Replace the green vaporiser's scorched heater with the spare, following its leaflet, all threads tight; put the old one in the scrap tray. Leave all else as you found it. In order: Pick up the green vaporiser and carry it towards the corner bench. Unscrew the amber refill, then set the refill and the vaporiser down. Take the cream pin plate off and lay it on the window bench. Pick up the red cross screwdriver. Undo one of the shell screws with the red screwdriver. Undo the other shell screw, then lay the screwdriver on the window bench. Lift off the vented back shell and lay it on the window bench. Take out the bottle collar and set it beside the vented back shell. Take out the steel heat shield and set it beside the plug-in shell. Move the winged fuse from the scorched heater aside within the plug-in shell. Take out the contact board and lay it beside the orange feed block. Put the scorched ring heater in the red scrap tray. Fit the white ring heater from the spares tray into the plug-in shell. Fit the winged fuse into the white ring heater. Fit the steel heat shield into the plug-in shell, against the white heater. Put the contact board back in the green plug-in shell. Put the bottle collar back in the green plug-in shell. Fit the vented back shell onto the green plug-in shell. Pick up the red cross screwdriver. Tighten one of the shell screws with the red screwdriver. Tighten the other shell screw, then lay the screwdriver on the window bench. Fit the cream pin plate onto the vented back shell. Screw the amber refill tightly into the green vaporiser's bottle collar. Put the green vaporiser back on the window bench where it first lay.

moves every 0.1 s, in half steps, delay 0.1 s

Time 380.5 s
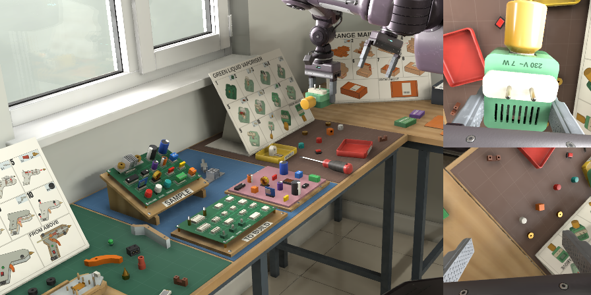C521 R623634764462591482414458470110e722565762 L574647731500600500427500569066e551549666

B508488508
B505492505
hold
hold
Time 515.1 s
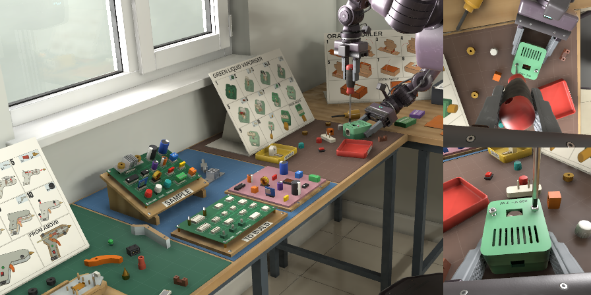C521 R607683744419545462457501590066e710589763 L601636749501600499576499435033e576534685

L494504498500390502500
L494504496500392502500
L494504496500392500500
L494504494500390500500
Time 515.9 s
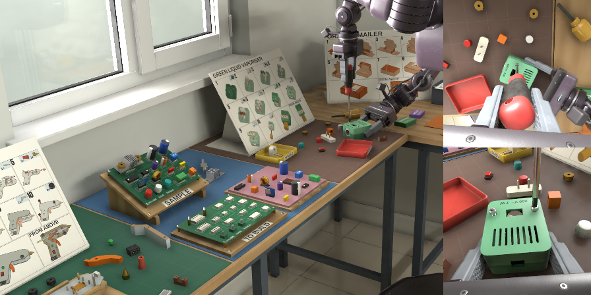C521 R607683744420545462457501590066e710589763 L599636748501600500558499582033e569543684

L499504490498390502500e500502500
L499504490498390500500e502502502
L501504490498392500500e504498502
L503504490498392502500e504506504
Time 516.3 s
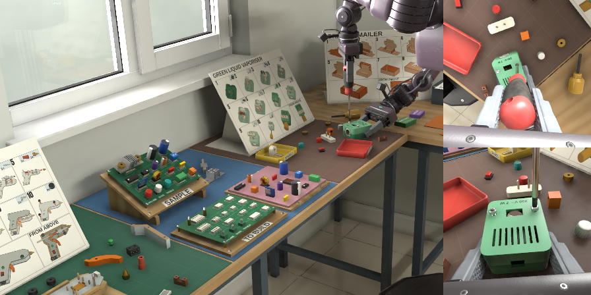C521 R607683744419545462457501590066e710589763 L599636747501600500488500599033e569542683

L503504492498392502500e504506504
L503504492498390500500e504506504
L505504492498390500500e504504504
L504504494498392500500e506502504
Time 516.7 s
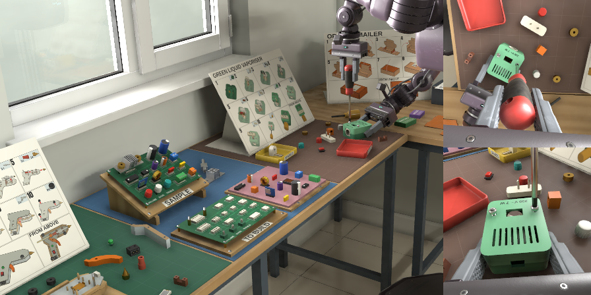C521 R607683744419545462457501590066e711589763 L600636746501600500418500557033e568542683

L504504496498392500500e506508506
L504504496498390500500e504512506
L504504496500398500500e504510506
L504504496500438500500
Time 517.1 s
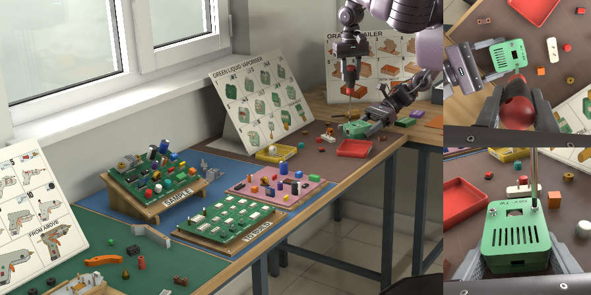C521 R607683744419545462457501590066e710589763 L601636746501600500404500470033e569543683

L502504496500478500500
hold
hold
L500496496
L500488496500508498500
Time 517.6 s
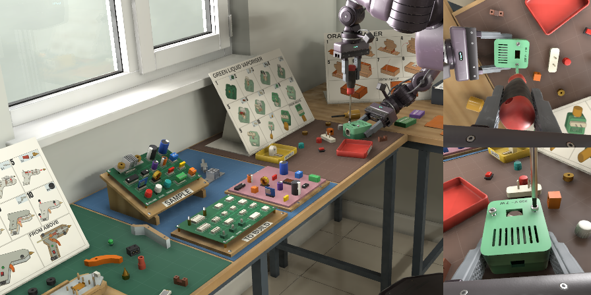C521 R607683744419545462457501590066e710589763 L601636746500600500408500461033e569544683

L498488496500546498500e508480501
L496494496500588500500e514472501
L496496496502606500500
L496496496502606500500
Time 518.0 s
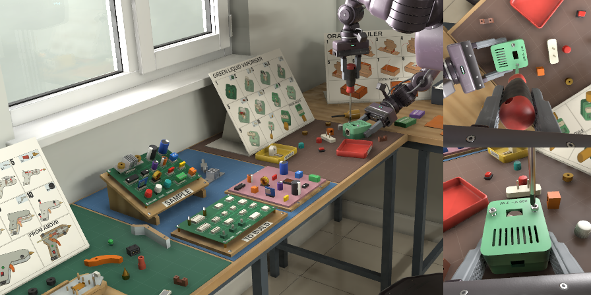C521 R607683744419545462457500590066e711589763 L601635746501600500400501506033e570538683

L494498498502606500500e520468502
L494500500500608500500
L496498500500608500500
L496498500502608500500
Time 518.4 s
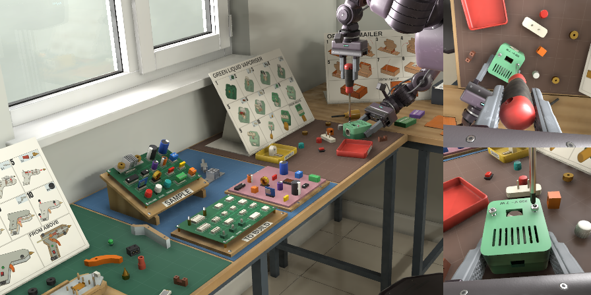C521 R607683744419545462457501590066e711589763 L599635746501600499437501578033e574532683

L498498500502608500500e526472502
L498496502502608500500
L498496502502608500500e520488505
L500498502502606500500e506502504
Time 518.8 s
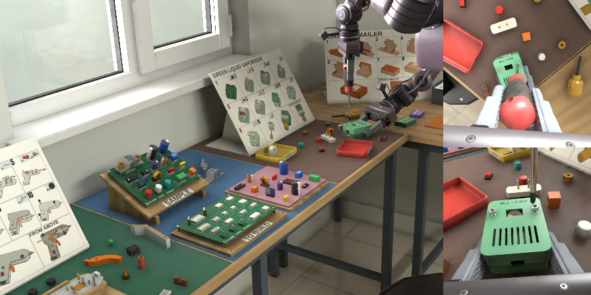C521 R607683744419545462457501590066e711589763 L599634747500600500516500599033e579526683

L500500502500606498500e504508506
L502500500500608500500e504508506
L504498500502608500500e508504507
L504498500502608500500e508502505
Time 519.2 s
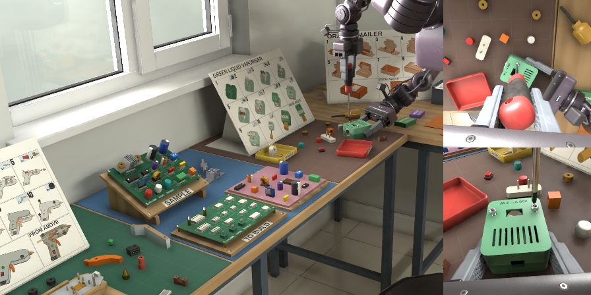C521 R607683744419545462457501590066e711589763 L599635748501600500584500555033e580527683

L504496498502606500500e504504504
L504498496500608498500e502508506
L504498496500608498500e502508506
L504498496502608500500e506502504
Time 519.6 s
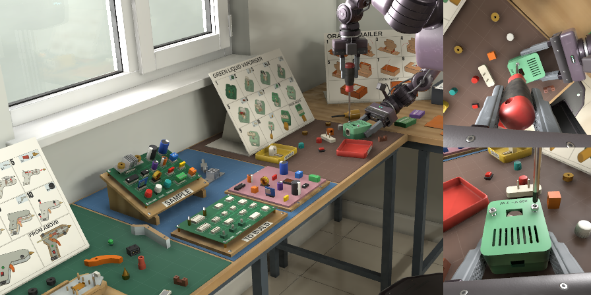C521 R607683744419545462457501590066e711589763 L600634749501600499597499475033e580527684

L504498496502608500500e508498503
L504498494500608500500e506502504
L503498492500608500500e502502502
L500498494500600500500e500504502
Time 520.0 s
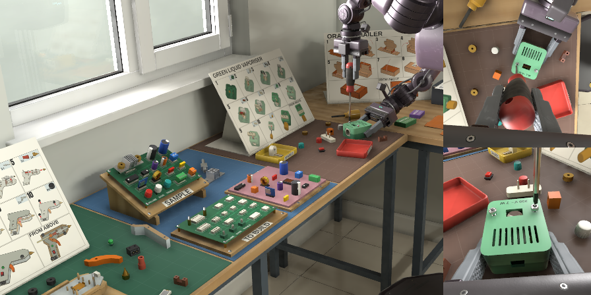C521 R607683744419545462457501590066e711589763 L601634748501600500547499412033e581526684

L500498494500560500500
L500498496500520498500
hold
hold
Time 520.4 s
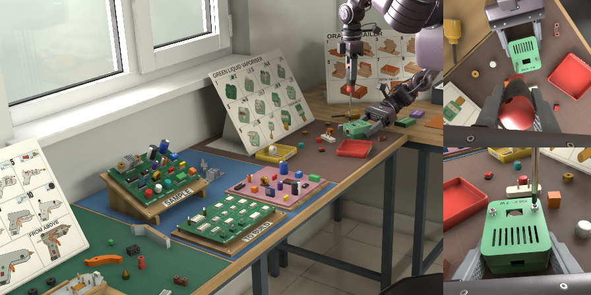C521 R607683744419545462457501590066e711589763 L601634748501600499511499401033e580526684

L500502498
L500506498
L500508496
L500508496502494500500
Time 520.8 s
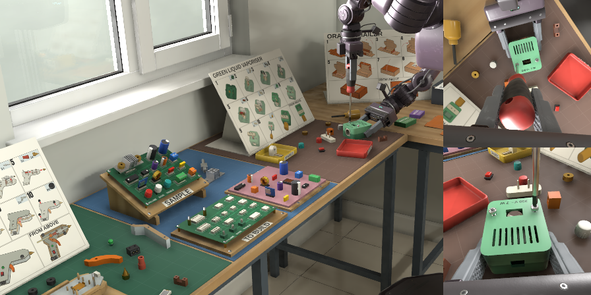C521 R607683744419545462457501590066e711589763 L601635748501600499511499401033e580527684

L500506498500458500500
L498506500500418500500
L496506502500400500500
L496504500500396500500
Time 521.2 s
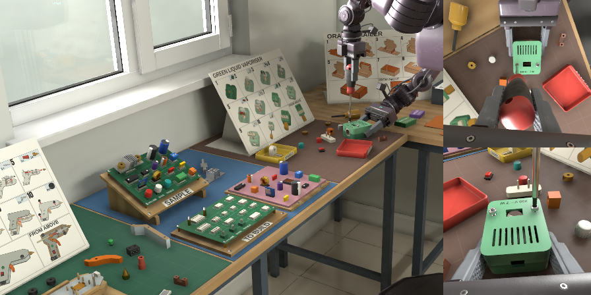C521 R607683744419545462458501591066e710589763 L601636748501600499551499414033e577532685

L496504498500396500500
L494504498500396500500
L494504498500396500500
L494504496500398500500
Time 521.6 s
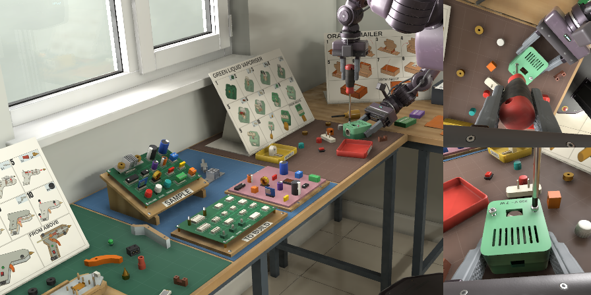C521 R607683744420545462458501591066e710589763 L600636749501600499597499476033e573538685

L494504494500398502500
L494504494500396502500e492524501
L494504494498396500500e498512502
L497504492498396500500e502502502
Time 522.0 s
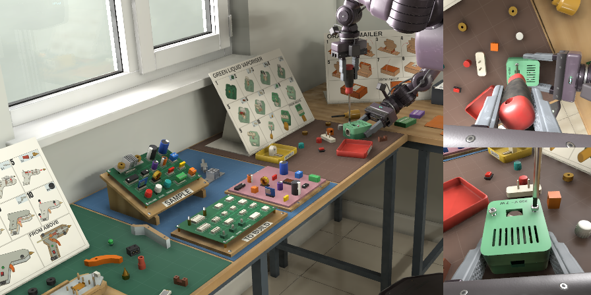C521 R607683744419545462457501590066e711589763 L599636749501600500586499552033e570543684

L499504492498396502500e500502500
L499504490498396502500e502502502
L499504490498396502500e500502500
L499504490498398500500e502502502
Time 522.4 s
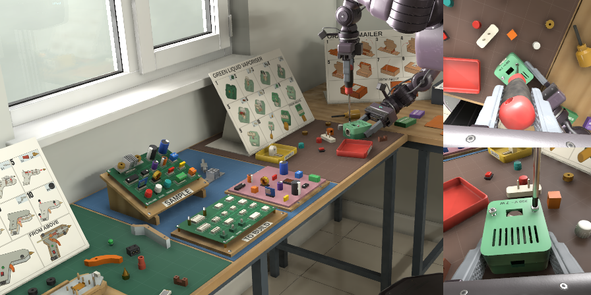C521 R607683744419545462457501590066e710589763 L599636748501600500523500597033e569542683

L501504490498398500500e498512502
L503504492498404500500e502508504
L503504492498440500500e506502504
hold
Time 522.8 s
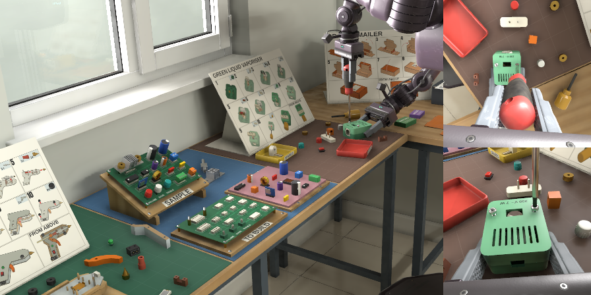C521 R607683744419545462457501590066e711589763 L599636747501600500453500588033e569542683

hold
hold
L500490494498500500506
L499478492500502502500
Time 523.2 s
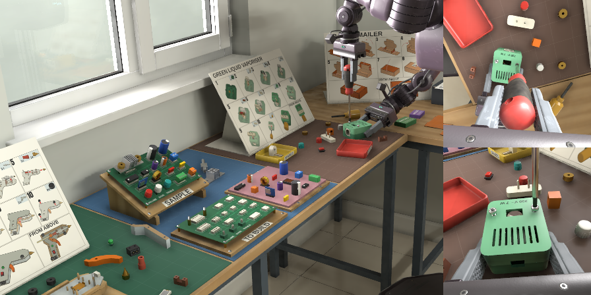C521 R607683744419545462457501590066e711589763 L599636747501600500450500587033e569542683

L486482475506512506500
L471496454511526511500
L457506433515540517500
L448506422516548521500
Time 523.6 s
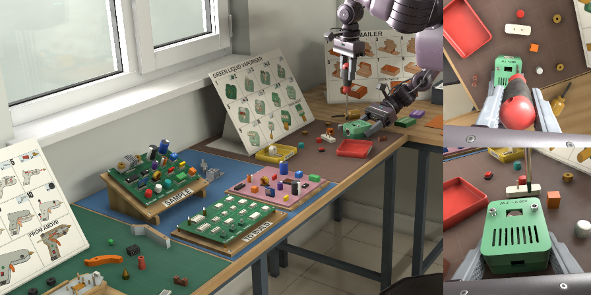C521 R608683744419545462457500590066e711589763 L596634742496600504459495591033e564539678

L444506416516550525500e453474430
L444508414516552529500e461472429
L446508412514552533500
L446506412509548535500
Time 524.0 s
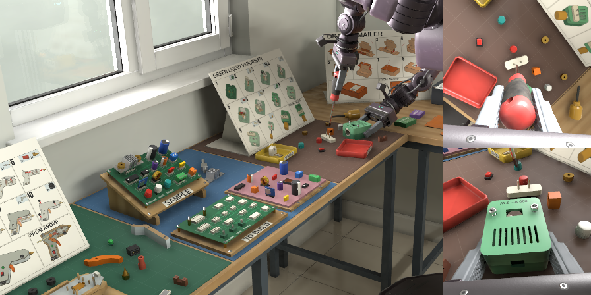C521 R607683744419545462457501590066e711589763 L584636724482596521499478598033e553533662

L444506414507548537500e462508423
L446506414505548537500e449540402
L449508410498546532500e446568370
L448510412490544525500e462570343
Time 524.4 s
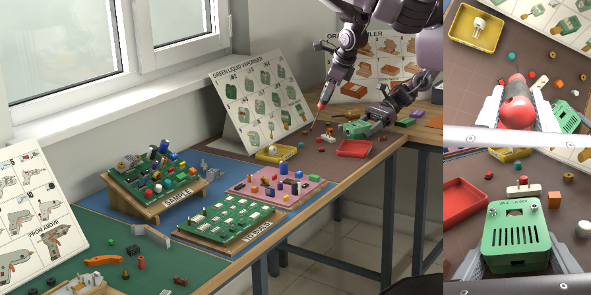C521 R607683744419545462457501590066e711589763 L571637703467586539546479586033e541540635

L458520423486540521500e484572344
L469530437485536519500e506574362
L481544464487528513500e509564412
L495550490493518510500e507550462
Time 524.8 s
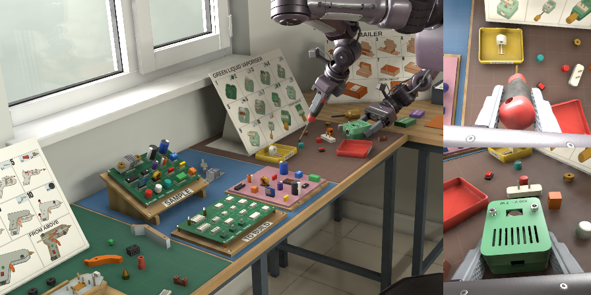C521 R607682744420545462457501590066e710589763 L563642688465585540569495572033e539552609

L500544500498510506500e505538484
L504536498498504500500e503526492
L517532483491500491500
L528532468483500485500
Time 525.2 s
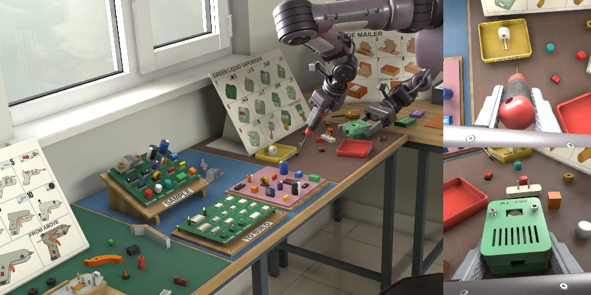C521 R607683744419545462457500590066e710589763 L562653686466586539575500566033e540561604

L535544461477500480500
L537554459474500476500
L533560460470500476500
L531562462472500476500
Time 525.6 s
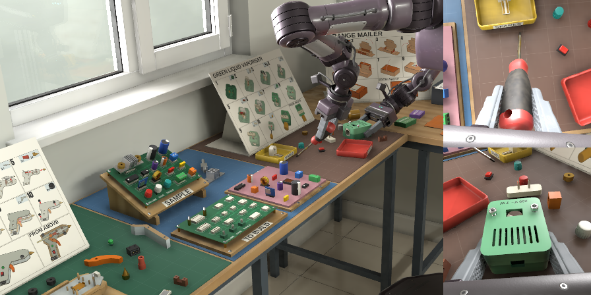C521 R607683744419545462457501590066e710589763 L569663678480595523575500566033e539563611

L528562468472500476500
L524562474474500476500e494516550
L517558481481500483500
L511550487489500489500
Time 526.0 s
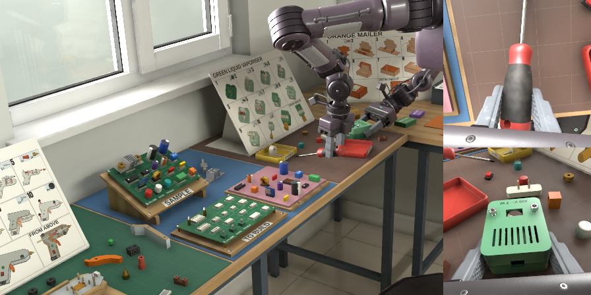C521 R607683744419545462457501590066e710589763 L574676672495600506575500566033e538566619

L507536490e505528510
L504524494498500498510e504524502
L502514494498500500506e502514504
L502504498500500500500
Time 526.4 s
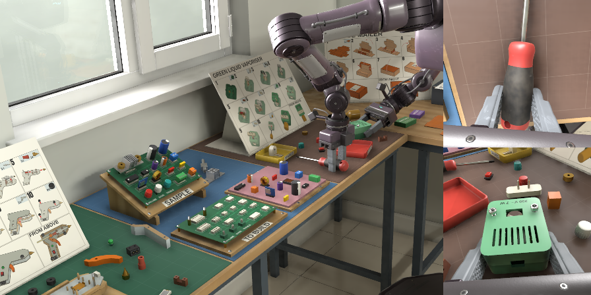C521 R607683744419545462457500590066e710589763 L576685670500600500575500566033e539572622

hold
hold
hold
hold
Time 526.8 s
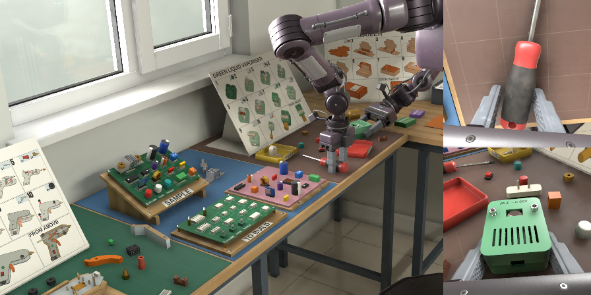C521 R607683744419545462457501590066e710589763 L576685670500600500575500566039e539572622

hold
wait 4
L502500500
L502500502
hold
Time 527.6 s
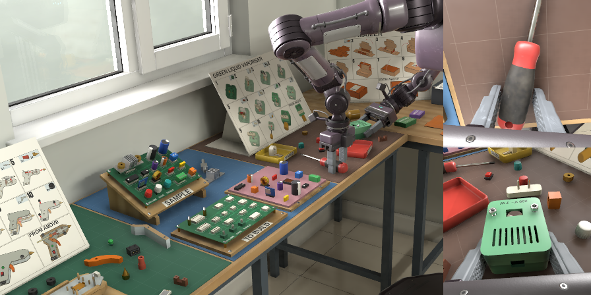C521 R607683744419545462457501590066e710589763 L576685670500600500575500566039e539572622

hold
hold
L500482500
L500462500
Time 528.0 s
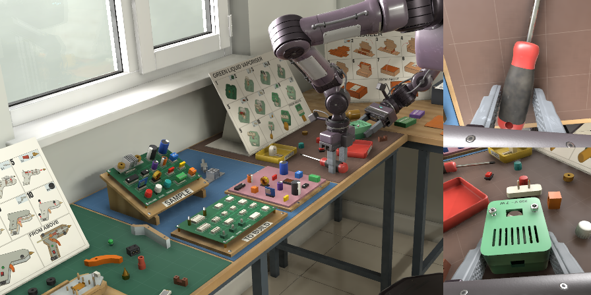C521 R607683744419545462457501590066e710589763 L576685670500600500575500566039e539572622

L502454498
L502454498500498500539
L505454508500490500500
L510454523500478500500
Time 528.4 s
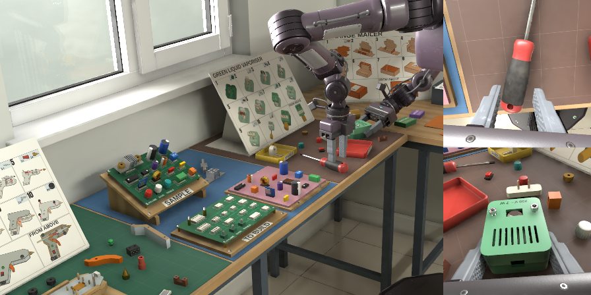C521 R607683744419545462457501590066e710589763 L577673671500600501573500568039e538568619

L522468552500468500500
L532484577498460500500
L539492591498458500500e512512613
L541496595500456500500e520510610
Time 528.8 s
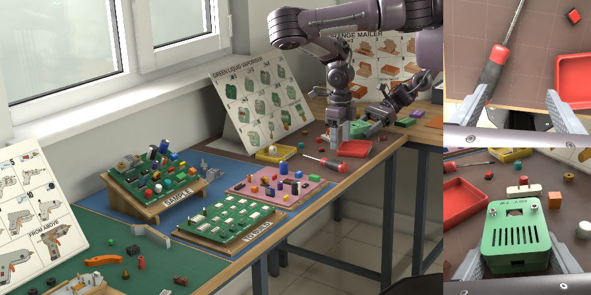C521 R607683744419545462457501590066e710589763 L583669687500600500551500586078e539569636

L541496593500456500500
L539496591500456500500
L539496591502456500500
R500498498500500500510 L539496593502456500500
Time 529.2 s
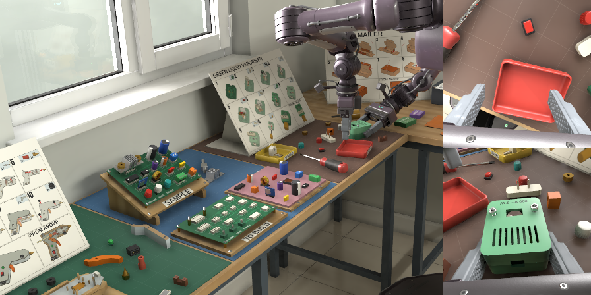C521 R607683744419545462457500590066e710589763 L591668708500600500519500598078e546572657

R500498498500500500506 L539496593500456500500e552498586
L537494593500456500500e558488585
L537494593502456500500e561496575
L536498587502458500500
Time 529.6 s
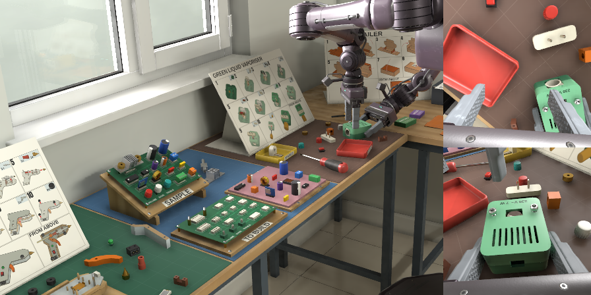C521 R607682744419545462457501590072e710589763 L600668730500600500484500599078e559572675

L530504577502462500500
L526514560500468500500
L516532533500476500500
L505542510502482500500
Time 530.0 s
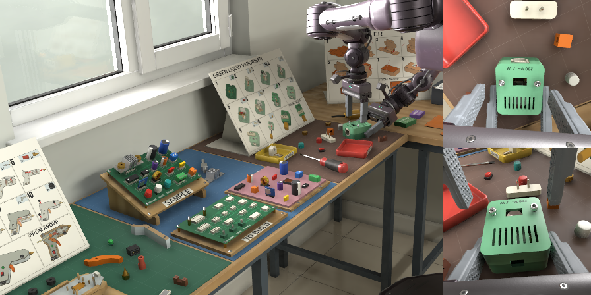C521 R607682744419545462457501591072e711589763 L606671744500600499460501592078e571576685

L498540498
L496530496502498500460
L498514496502500500460
L500502496500500500460
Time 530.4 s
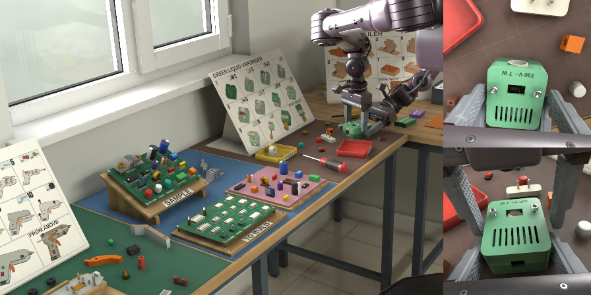C521 R607682744419545462457501590072e711589763 L605678744500600500456500590078e572580685

hold
L500498498500500500460
L500498496500500500490
L500498496500500500490
L500492498502500500490
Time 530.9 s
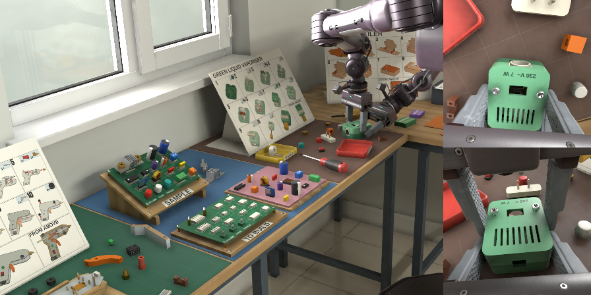C521 R607682744419545462457501590072e711589763 L605678744500600499456500590065e572580685

L500484498
L500474496
L500468496
L500466498
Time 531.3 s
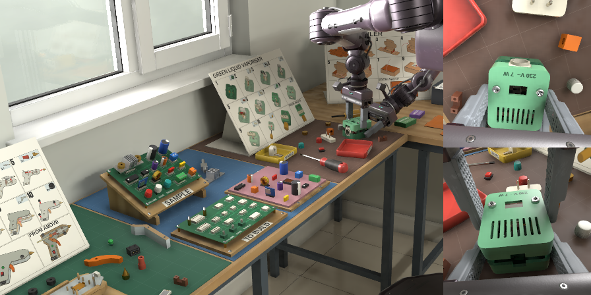C521 R607682744419545462457501590072e711589763 L606674743500600500456500590065e571578684

L498470498
hold
L500494498
hold
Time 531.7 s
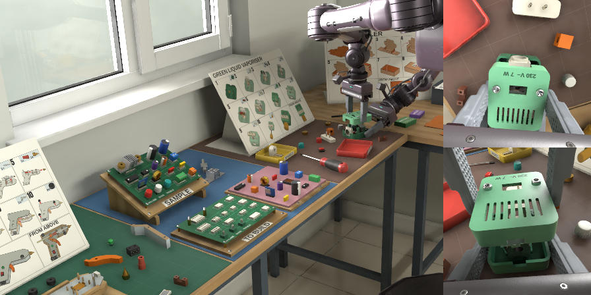C521 R607682744419545462457501590072e711589763 L606670744500600500456500590065e570576684

hold
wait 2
L498498496
L496498494
hold
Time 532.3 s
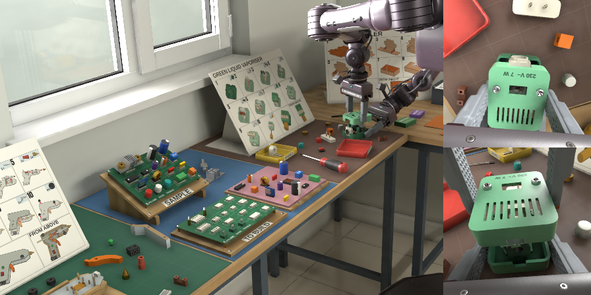C521 R607682744419545462457501590072e711589763 L605669743500600500456500590065e569576684

hold
hold
R516498505 L490476497500510500500e494476500
R527498510500500500460 L472460494500520500500e484450499
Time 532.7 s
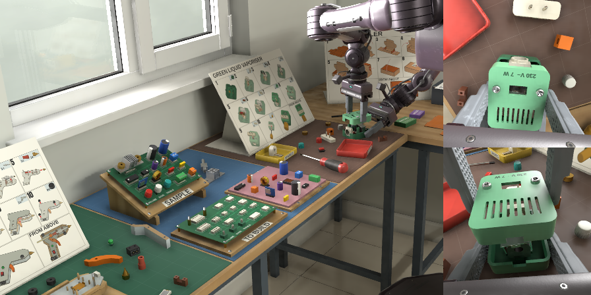C521 R609682745419545462457501590072e711589763 L604668743500600500459500591065e568574684

R521498508500500500460 L441472489500528500500e473456488
R506498498500500500460 L413492487498534500500
L397502486500536498500
R498500498500500500460 L395508486500536500500
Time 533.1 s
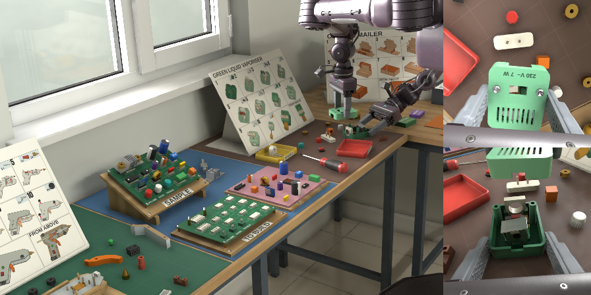C521 R611682746419545462458501591066e713588763 L587665741500600500483500598065e561566678

R500500498500500500490 L397506486500536500500
R502500498500500500490 L399506484500536500500
R502500498500500500490 L399508486502536500500
L403512487502534502500
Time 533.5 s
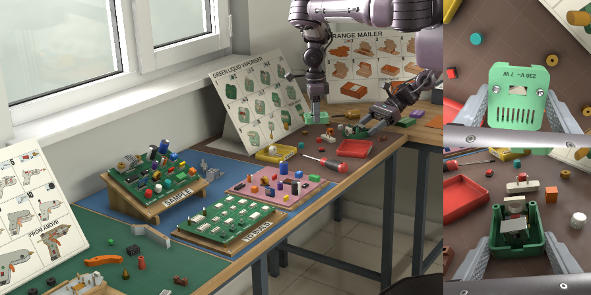C521 R611682746419545462458501591065e713588763 L564667739500600500511500599065e555564672

L423528488502532502500
L448544492500528500500e511518509
L476552494500522500500e517526519
L494548498502514502500e517528517
